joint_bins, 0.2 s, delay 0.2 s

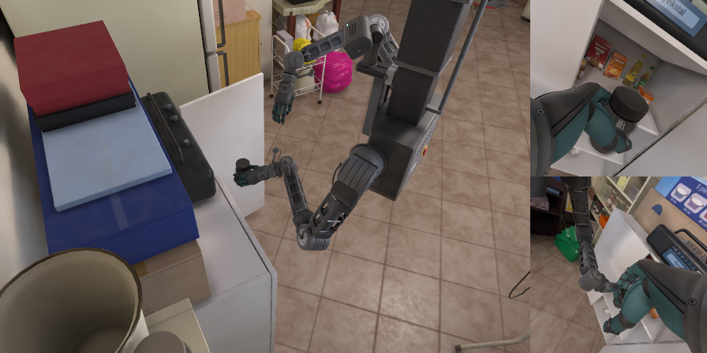R joints 125 27 -120 97 -28 52 122, 466 4 1152, 0 1 -100, -20 98 1, 76, tips 15 2 124, 21 92 126, 4 92 126, -13 92 122. L joints 10 20 -40 106 -46 -82 150, 568 195 908, 89 -8 -45, -10 -99 -1, 57, tips 15 -10 124, 20 -81 125, 4 -83 125, -13 -86 121. Torso joints 380. Base. Camera -214 1115 2156, 40 -56 -73, -82 -57 0

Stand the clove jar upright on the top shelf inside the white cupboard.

132 135 127 133 128 131 128 201 128 128 128 128 128 128 128 128 128 128 128 128 133 128 137 109 129 136 135 113 128 128 128 128 128 128 128 128 128 128 128 128 128 128 128 128
